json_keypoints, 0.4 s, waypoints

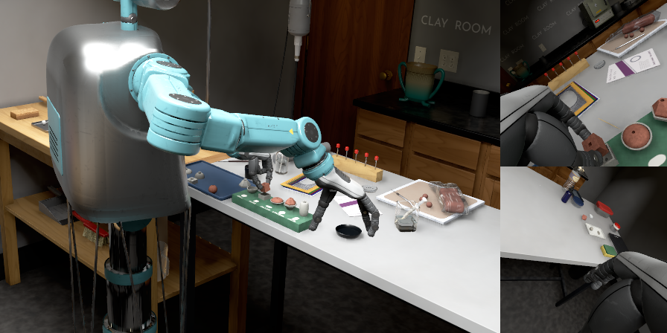R 323 -504 222, 0 1 -100, 91 -42 0, 96, tips 15 -12 123, 21 106 124, 4 106 125. L 433 95 74, 22 -11 -97, -92 -35 -17, 8, tips 15 -30 124, 15 -62 126, 7 -45 67. Base. Camera -394 -1588 829, 39 85 -35, 91 -41 4
{"right": {"points": [323.2, -504.5, 341.9, 270.6, -479.4, 222.1, 375.9, -528.1, 221.8], "thumb": [15.0, -12.0, 123.1], "index": [21.2, 105.6, 124.2], "middle": [4.0, 106.3, 125.3]}, "left": {"points": [406.5, 108.3, 190.3, 420.1, 90.4, 71.6, 445.8, 100.3, 76.4], "thumb": [15.2, -30.4, 124.3], "index": [15.3, -62.1, 125.6], "middle": [6.7, -44.6, 66.9]}, "base": [0.0, 0.0, 0.000]}

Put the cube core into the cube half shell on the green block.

{"right": {"points": [323.4, -505.3, 342.7, 270.8, -480.1, 222.8, 376.0, -528.8, 222.5]}, "left": {"points": [406.6, 108.3, 184.3, 423.7, 91.8, 66.3, 442.2, 98.9, 69.7], "thumb": [15.4, -35.6, 123.1], "index": [15.6, -57.1, 124.3], "middle": [6.6, -44.5, 66.7]}, "base": [0.4, 0.4, 0.000]}
